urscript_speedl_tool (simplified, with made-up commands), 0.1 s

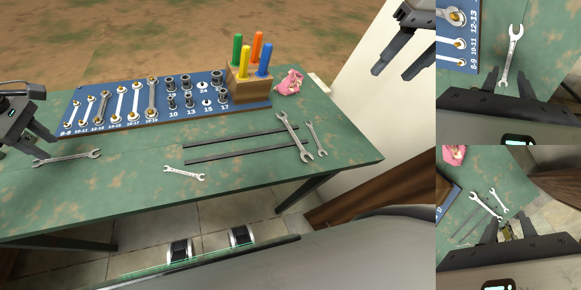R 339 174 297, 0 100 0, 95 0 -32, 43. L -417 326 223, 0 100 0, 20 0 -98, 40. Base. Head -12 55. Camera 389, 0 82 57, 100 0 0

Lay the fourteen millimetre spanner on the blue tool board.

right: speedl(in_tool([0.000, 0.000, 0.000, 0.00, 0.00, 0.00]), a=5)
right: rq_move(154)
left: speedl(in_tool([0.019, -0.004, 0.094, 0.00, 0.00, 0.00]), a=5)
left: rq_move(163)
set_base([0.000, 0.000, 0.00])
set_head([0.00, 0.00])
